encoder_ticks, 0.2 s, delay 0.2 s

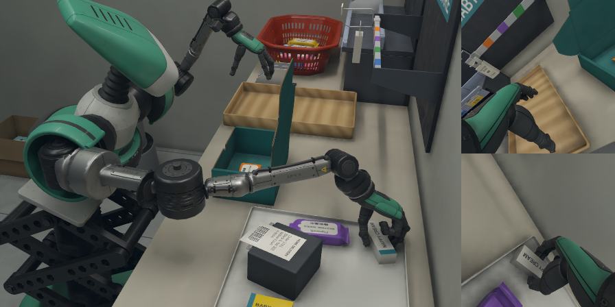R joints 116 17 -90 47 76 -58 10, 810 -124 801, 6 -16 -99, 94 34 0, 42, tips 15 18 124, 24 75 125, 6 75 125, -10 40 66, -21 39 60. L joints 13 70 64 126 87 -110 18, 400 421 953, 0 0 -100, -100 0 0, 96, tips 15 12 123, 21 -106 124, 4 -106 125, -13 -107 122, -28 -104 102. Torso joints 70. Base. Camera 699 -1048 1521, -21 84 -50, 97 24 0
3373,2246,1028,2584,2907,1384,2167,42,15,18,124,24,75,125,6,75,125,-10,40,66,-21,39,60,2193,2840,2771,3477,3038,799,2255,96,15,12,123,21,-106,124,4,-106,125,-13,-107,122,-28,-104,102,70,0,0,2048

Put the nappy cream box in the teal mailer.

3373,2246,1028,2584,2907,1384,2167,18,16,32,123,23,67,125,6,68,124,-10,40,63,-21,39,57,2193,2840,2771,3477,3038,799,2255,96,15,12,123,21,-106,124,4,-106,125,-13,-107,122,-28,-104,102,70,0,0,2048
